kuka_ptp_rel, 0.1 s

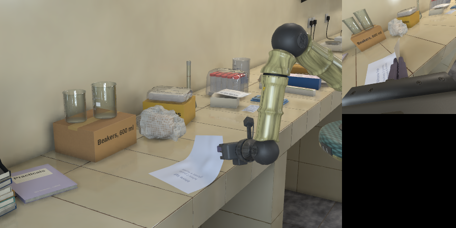R joints -15 53 9 114 -83 82 -10, 523 -42 96, 25 -92 -29, -97 -25 -5, 2. Torso joints 780. Camera 976 1324 638, -20 -94 -28, -98 21 -1

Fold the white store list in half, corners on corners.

PTP_REL {A1 0.11, A2 0.79, A3 0.21, A4 -1.66, A5 0.31, A6 1.22, A7 -5.05}
GRIP(0.0)
